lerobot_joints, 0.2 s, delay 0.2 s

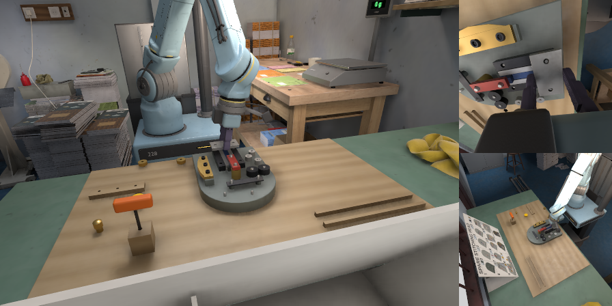R joints -40 28 -15 122 -14 42 108, 430 164 77, 0 -18 -98, -100 0 0, 39. Torso joints 507. Camera 1021 46 349, -88 19 -44, 23 97 -4
{"j1.pos": -40.4, "j2.pos": 27.7, "j3.pos": -15.4, "j4.pos": 121.7, "j5.pos": -14.3, "j6.pos": 41.6, "j7.pos": 108.5, "grip.pos": 55, "t1.pos": 506.5}

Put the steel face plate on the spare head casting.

{"j1.pos": -40.2, "j2.pos": 28.9, "j3.pos": -15.2, "j4.pos": 122.1, "j5.pos": -13.4, "j6.pos": 39.8, "j7.pos": 108.9, "grip.pos": 0, "t1.pos": 506.6}
